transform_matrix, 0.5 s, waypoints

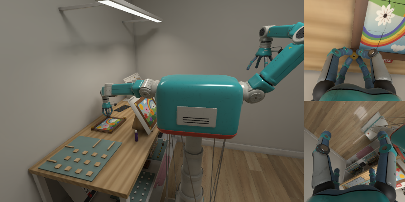R 278 -395 464, 0 0 -100, 0 100 0, 126, tips 0 -73 123, 72 0 123, 0 72 123, -72 0 123. L 327 758 36, -1 0 -100, -69 -72 1, 16, tips 0 14 123, 15 0 122, 0 -15 123, -15 0 123. Base. Camera -875 33 654, 91 23 -35, 23 -97 -4
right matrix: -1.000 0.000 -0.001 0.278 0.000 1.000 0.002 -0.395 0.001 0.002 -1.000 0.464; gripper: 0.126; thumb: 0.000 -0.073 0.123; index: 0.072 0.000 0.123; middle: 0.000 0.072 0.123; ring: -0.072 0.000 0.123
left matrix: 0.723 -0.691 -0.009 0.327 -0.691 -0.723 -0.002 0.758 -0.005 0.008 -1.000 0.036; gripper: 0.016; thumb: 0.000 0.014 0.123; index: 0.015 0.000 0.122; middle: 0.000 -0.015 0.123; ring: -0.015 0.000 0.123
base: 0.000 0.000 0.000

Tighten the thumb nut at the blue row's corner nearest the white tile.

right matrix: -1.000 0.000 -0.002 0.278 0.000 1.000 0.002 -0.395 0.002 0.002 -1.000 0.464
left matrix: 0.991 -0.136 -0.007 0.327 -0.136 -0.991 -0.006 0.757 -0.006 0.007 -1.000 0.037; gripper: 0.024; thumb: 0.000 0.019 0.123; index: 0.019 0.000 0.122; middle: 0.000 -0.019 0.123; ring: -0.018 0.000 0.123
